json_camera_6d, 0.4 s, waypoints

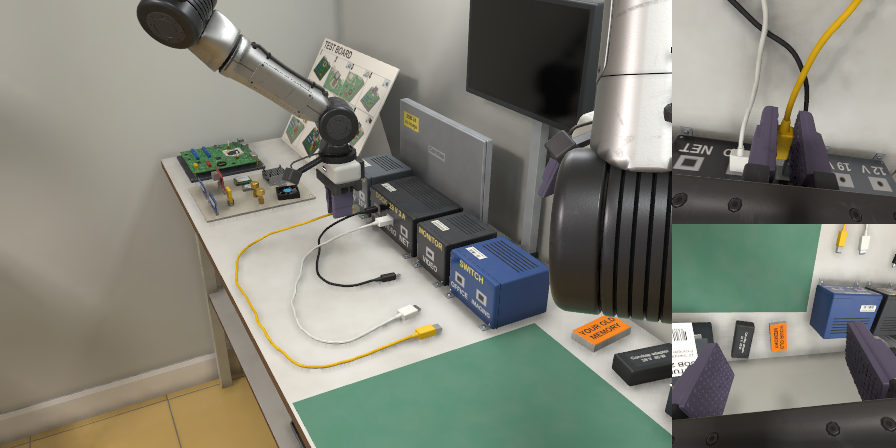R 289 -17 729, -18 78 60, -63 -56 54, 94. L 7 -31 1227, 4 89 46, -40 -40 82, 14. Base. Camera 604, -5 -89 -45
{"right": {"position": [0.289, -0.017, 0.729], "rotation": [-0.755, 0.280, -0.593, -0.630, -0.560, 0.537], "gripper": 0.094}, "left": {"position": [0.007, -0.031, 1.227], "rotation": [-0.915, 0.220, -0.339, -0.402, -0.402, 0.823], "gripper": 0.014}, "base": [0.000, 0.000, 0.000]}

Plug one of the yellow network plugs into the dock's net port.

{"right": {"position": [0.289, -0.018, 0.729], "rotation": [-0.755, 0.280, -0.593, -0.630, -0.561, 0.537], "gripper": 0.094}, "left": {"position": [0.068, 0.006, 1.169], "rotation": [-0.918, 0.216, -0.331, -0.393, -0.403, 0.826], "gripper": 0.000}, "base": [0.000, 0.000, 0.000]}
